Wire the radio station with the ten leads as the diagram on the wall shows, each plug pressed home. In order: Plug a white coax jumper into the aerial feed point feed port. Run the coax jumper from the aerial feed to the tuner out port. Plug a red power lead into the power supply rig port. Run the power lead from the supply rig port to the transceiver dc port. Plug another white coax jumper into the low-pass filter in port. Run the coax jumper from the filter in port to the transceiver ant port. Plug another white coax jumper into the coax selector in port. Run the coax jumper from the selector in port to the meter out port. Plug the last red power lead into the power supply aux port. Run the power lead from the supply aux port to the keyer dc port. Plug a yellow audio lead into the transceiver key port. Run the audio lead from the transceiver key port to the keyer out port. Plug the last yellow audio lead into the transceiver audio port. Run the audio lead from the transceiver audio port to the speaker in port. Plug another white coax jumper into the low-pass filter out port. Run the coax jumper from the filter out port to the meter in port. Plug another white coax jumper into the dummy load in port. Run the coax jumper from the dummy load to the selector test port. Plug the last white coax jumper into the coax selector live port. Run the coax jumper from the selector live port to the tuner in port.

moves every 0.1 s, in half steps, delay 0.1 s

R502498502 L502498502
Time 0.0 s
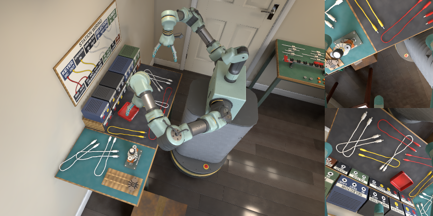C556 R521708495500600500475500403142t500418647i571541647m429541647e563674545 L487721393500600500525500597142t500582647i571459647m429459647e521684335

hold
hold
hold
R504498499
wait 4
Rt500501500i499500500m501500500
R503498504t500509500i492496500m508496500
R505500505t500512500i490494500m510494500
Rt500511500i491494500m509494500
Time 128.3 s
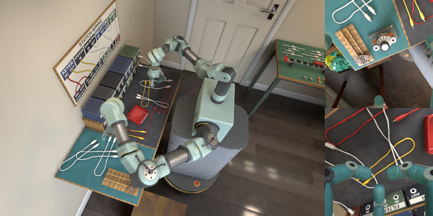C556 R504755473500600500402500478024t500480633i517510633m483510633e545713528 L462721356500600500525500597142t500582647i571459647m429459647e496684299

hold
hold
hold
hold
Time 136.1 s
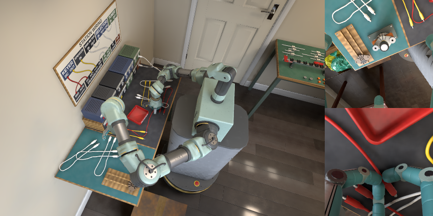C556 R506797445500600500505500600003t500496632i512508632m491505630e533756507 L462720357500600500525500597142t500582647i571459647m429459647e496684299

R501452501
R501458501
R501472501
hold
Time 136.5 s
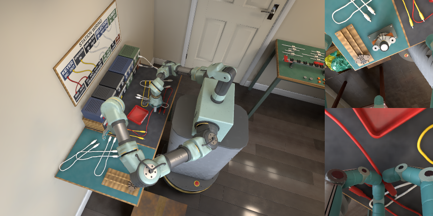C556 R506790445500600500505501600003t500496632i512508632m491505631e530749508 L462720357500600500525500597142t500582647i571459647m429459647e496684299

hold
hold
R496484498
R486468497501500499500
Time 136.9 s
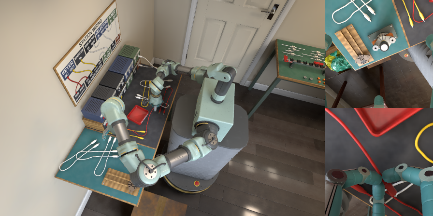C556 R506788444500600499505501600003t500496632i512508632m491505631e530749508 L462720357500600500525500597142t500582647i571459647m429459647e496684299

R472446493501506499500
R462434492501516501500
R461442493501538504500e471442489
R465458494500562506500e479458489
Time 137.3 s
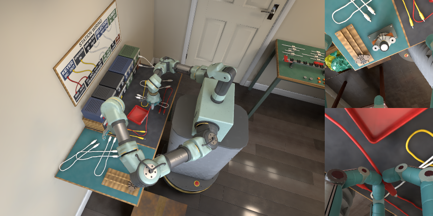C556 R500779443499600500514500599003t500496632i512508632m491505631e525738506 L462720357500600500525500597142t500582647i571459647m429459647e496684299

R470478495500582506500
R472490493498594507500
R473496495500598508500
R473498495498600510500i494496497m503499499
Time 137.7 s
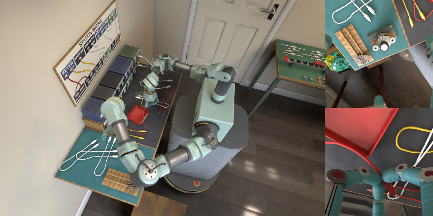C556 R494777442496600502567502574003t500496632i512508632m491505631e522732505 L462720357500600500525500597142t500582647i571459647m429459647e496684299

R475496496495602510500i495496497
R473496495495602510500e490478493
R475496496493602510500
R476498495493600510500t500504498i494496497
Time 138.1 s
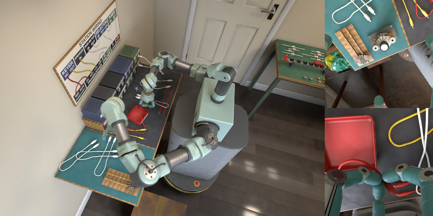C556 R489777441492600503597508523003t500496632i512507632m491505631e520727504 L462720357500600500525500597142t500582647i571459647m429459647e496684299

R475498493491600511500i495496497
R475498493491600511500i494496497
R475496493491600511500
R475496496488602511500
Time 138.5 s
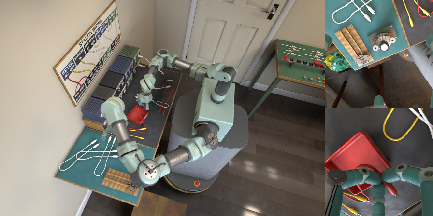C556 R485777440488599504595513471003t500496632i512508633m491505631e519722503 L462720357500600500525500597142t500582647i571459647m429459647e496684299

R475496496488602511500e491482487
R475498496487600512500m503498498
R473498495487600512500t500504497
R475498493484600512500
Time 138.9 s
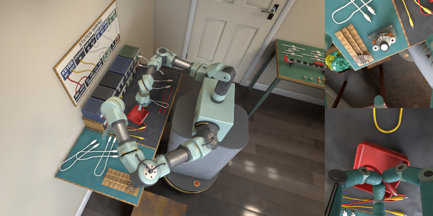C556 R479777439483598505555514418003t500496632i512508633m491505631e517718501 L462720357500600500525500597142t500582647i571459647m429459647e496683299

R475496493484600512500
R475496496483600514500t500505497i493495496m504498498
R475496496483600514500i492495495m505498497
R475496496481600515500t500506496m505497496
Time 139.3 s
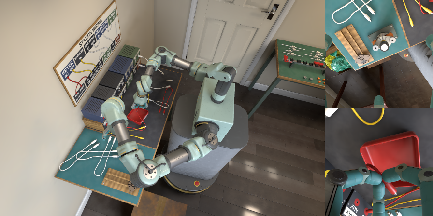C556 R474777438479598507499506400002t500496633i511508633m492505631e516713498 L462720357500600500525500597142t500582647i571459647m429459647e496683299

R476498495480598513500i492494494e492490486
R476498495478598515500e492494486
R473498495478598515500m505497497
R473496495478598515500
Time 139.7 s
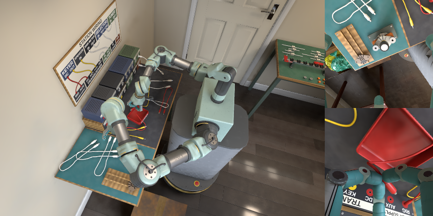C556 R469777437475597508444492418002t500496632i511508633m492505631e514711496 L462720357500600500525500597142t500582647i571459647m429459647e496683299

R475498496475598515500
R475498496474596516500
R473506498477588516500
R467516500480576513500
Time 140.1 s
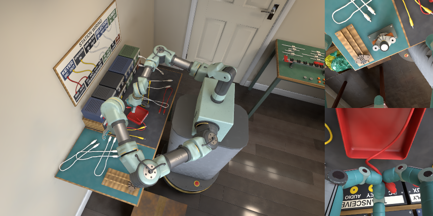C556 R465777436472596509413479456002t500496632i511507633m492505631e513708493 L462720357500600500525500597142t500582647i571459647m429459647e496683299

R459538508486554508500
R450558514491532505500i493495495m504498497
R446566518t500504497i494496496m503498498
R448560518
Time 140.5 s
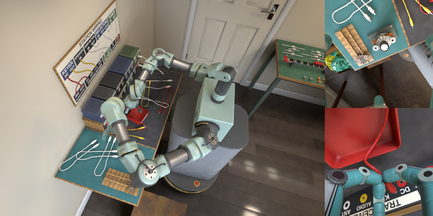C556 R455787438471595510406473480002t500496633i511508633m492505631e511714490 L462721357500600500525500597142t500582647i571459647m429459647e496683299

R458540517499502501500i493495496m504498498
R471522510i494496496m503498498
R484508506
hold
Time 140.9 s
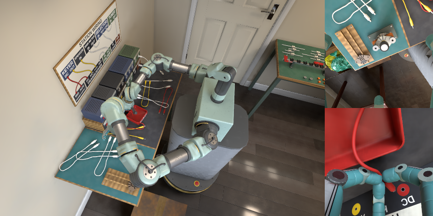C556 R450792440471595510406473481002t500496633i511507633m491505631e511720488 L462720357500600500525500597142t500582647i571459647m429459647e496683299

hold
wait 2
R501498499
R500496497
R497496494
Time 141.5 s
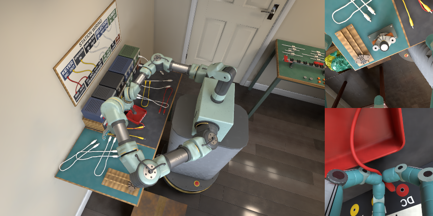C556 R450792440471595510406473481002t500496633i511507633m491505631e511720488 L462720357500600500525500597142t500582647i571459647m429459647e496683299

R493496493
R492496491
R492498491
R493498493
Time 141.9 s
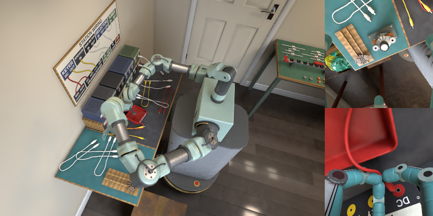C556 R448792438471595510406473481002t500496633i511507633m491505631e510720486 L462720357500600500525500597142t500582647i571459647m429459647e496683299

R493498495
R494500500
R494500503
R494502505
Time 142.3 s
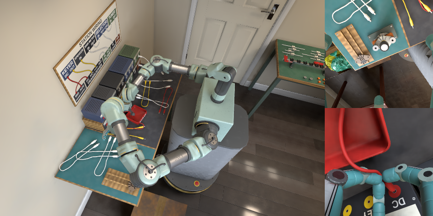C556 R447792438471595510406473481002t500496633i511507633m491505631e509721485 L462720357500600500525500597142t500582647i571459647m429459647e496683299

R493502507
R494502508
R494502508
R495498507
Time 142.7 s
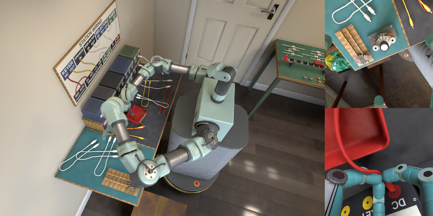C556 R445793439471595509406473481002t500496633i511507633m491505631e509722484 L462720357500600500525500597142t500582647i571459647m429459647e496683299

R495494507m503499498
R496490504501500504500
R496488504503500506500
R497490506505500514500
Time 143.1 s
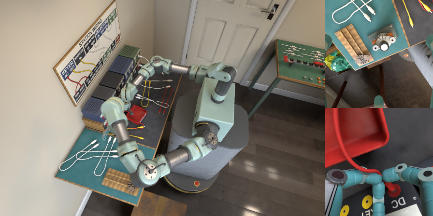C556 R445792439470595510406472481002t500496633i511507633m491504631e509721484 L462720357500600500525500597142t500582647i571459647m429459647e496683299

R495492507508498523500i494496496
R497494506510498529500t500505497i493496496m504498497
R496494504510498529500t500506496i492496495m505498497
R494494505506500521500t500507496i491496494m506498496
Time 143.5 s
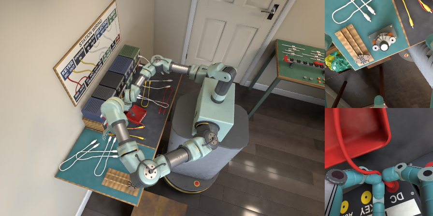C556 R445791439457589514411460478002t500495633i512506633m491504631e510722486 L462720357500600500525500597142t500582647i571459647m429459647e496683299

R493496507504500513500
R493496507
hold
hold
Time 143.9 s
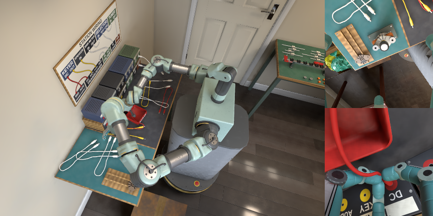C556 R444791439453587515413456477002t500496633i513506633m491504631e510722487 L462720357500600500525500597142t500582647i571459647m429459647e496683299

hold
Rt500509494i488495491m508496494
R494494505501502501500t500510493i486493490m510495493
R493494507t500511493i485493489m511495492
R491494508t500511492m511495491
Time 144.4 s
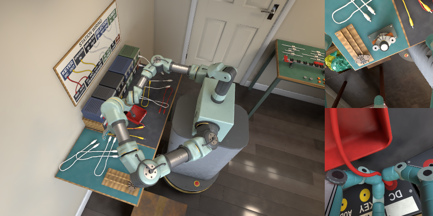C556 R444791439453587515413457477002t500496632i513505633m492504631e510722487 L462720357500600500525500597142t500582647i571459647m429459647e496683299

R490494510i484493488m512494491
R485494511500502503500t500512491i483492487m512494490
R483494511m513494490
R481494512t500513491i482492486m514493489
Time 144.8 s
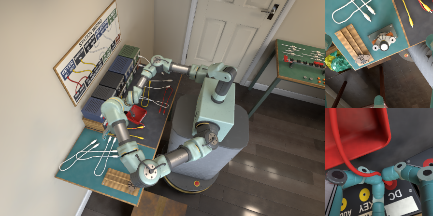C556 R443791439453587515413456477002t500495632i513504633m492503631e510722487 L462720357500600500525500597142t500582647i571459647m429459647e496683299

R480494513t500514490i481492485m514493488
R477494513
R475494515t500515489i479492484m515493487
R478496512501502501500
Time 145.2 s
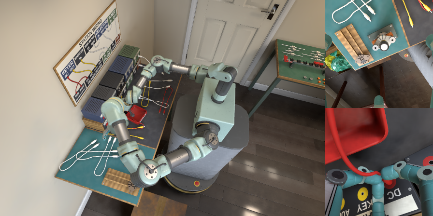C556 R442791440453587515413457477002t500495632i514503633m492503631e510723486 L462720357500600500525500597142t500582647i571459647m429459647e496683299

R477494513t500516488i478492483m516492486
R474494513m517492485
R473494515t500517487i477492482m518492484
R470494514
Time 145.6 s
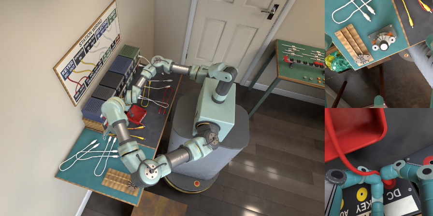C556 R441791440453587515413457478003t500494633i514501632m492501631e510723486 L463720357500600500525500597142t500582647i571459647m429459647e496683299

R500500503500500500500t500518486i475492481m519492483
hold
Rt500519485i474492480m520492481
R499498501t500519485i474491479m520491480
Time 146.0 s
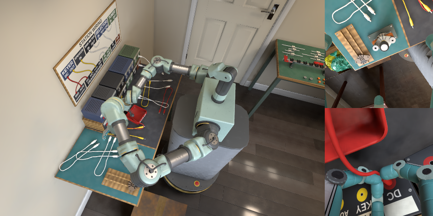C556 R442792440453587515413457477002t500496632i514502632m492502631e510723486 L461721357500600500525500597142t500582647i571459647m429459647e495683299

hold
Rt500519484i473490477m521490479
Rt500519483i473489476m522490478 E505500
E525500
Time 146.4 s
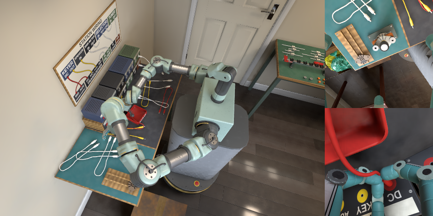C556 R442792440454587515412457477001t500496632i514503632m492502631e510723486 L462720357500600500525500597142t500582647i571459647m429459647e496683299

Rt500520482i472489474m522489476 E550500
E568500
Rt500521481i471488473m523489475 E565500
Ri471488472m524488474
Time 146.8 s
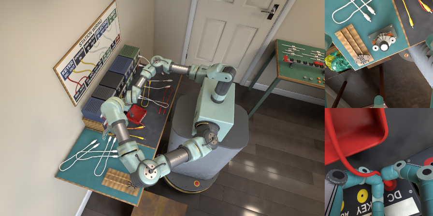C556 R442792440454587515412457477001t500496632i514503632m492503631e510723486 L462720357500600500525500597142t500582647i571459647m429459647e496683299

hold
Rt500522480i470487471m525488473
Ri470487470m525488472
hold
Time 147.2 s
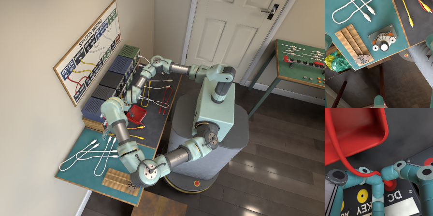C556 R442792440454587515412457478001t500497632i513504632m492503631e510723486 L462720357500600500525500597142t500582647i571459647m429459647e496683299

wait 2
R499494503t500521480i470486471m524488473
R503494501t500511488i479491482m516492483
Rt500494497i494500495m501501496
R504494500t500484501i504505500m491507501
R508488498t500483501i505506501
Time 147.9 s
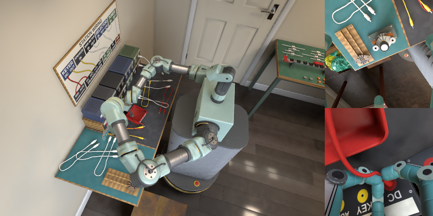C556 R442792440453587515413457477006t500491630i514504631m491503629e510723486 L462721357500600500525500597142t500582647i571459647m429459647e496683299

R514478498500500500500t500485503i505507502m491507504
R526464494498500492500t500495501i502504501m494505502
R540450490495500485500t500501500i500501500m498502501
R557438493494494474500
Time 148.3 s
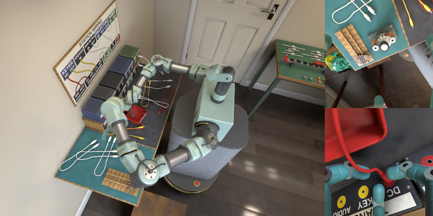C556 R444788439455588515412459478026t500478633i518511633m482510633e510719487 L462720357500600500525500597142t500582647i571459647m429459647e496683299

R571434504495486465500m501499500
R578442538503466463500
R580456575509444467500
R582470607513426472500
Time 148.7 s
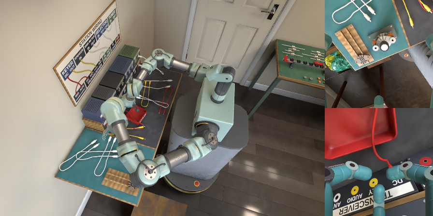C556 R456778441471595510409475467024t500480632i517510632m483510633e514710495 L462720357500600500525500597142t500582647i571459647m429459647e496683299

R580476624514414473500
R580478628513410476500
R578480623511412477500
R566484602507426481500
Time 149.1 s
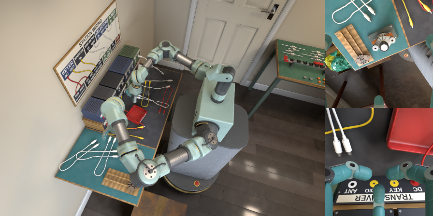C556 R470774462481598505433491426024t500480632i517510632m483510633e528710514 L462720357500600500525500597142t500582647i571459647m429459647e496683299

R549488576505444487500
R529492544503466492500
R514494520
hold
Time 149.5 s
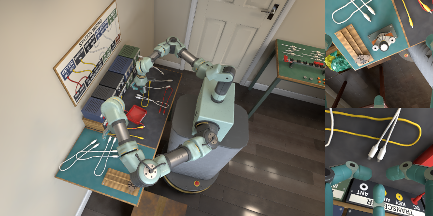C556 R478773474488599503460498408024t500480632i517510632m483510633e536711522 L462720357500600500525500597142t500582647i571459647m429459647e496683299

hold
hold
hold
R494514501503484496500
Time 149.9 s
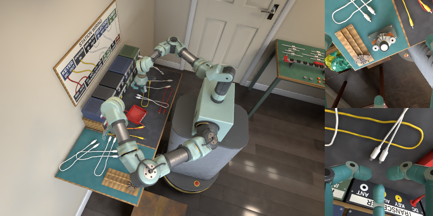C556 R478773474488599503460498408024t500480632i517510632m483510633e536711521 L462720357500600500525500597142t500582647i571459647m429459647e496683299

R484534503503466492500
R469560506503442488500
R460576508501426484500
R458584509499420485500
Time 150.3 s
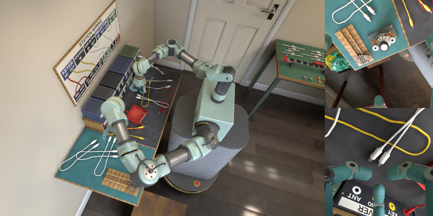C556 R473783475495600502493501400024t500480632i517510632m483510633e532718518 L462720357500600500525500597142t500582647i571459647m429459647e496683299

R461580507498426487500
R476564505498446492500
R487548502500470496500
R496530495
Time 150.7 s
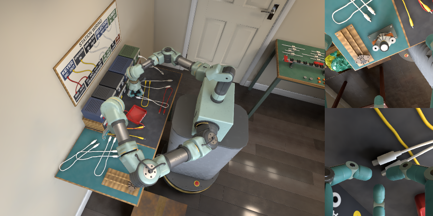C556 R468794476500600500523500403024t500480632i517510632m483510633e528728513 L462720357500600500525500597142t500582647i571459647m429459647e496683299

R498518490500496500500
R498508486
R495504480
R494500474i500503502
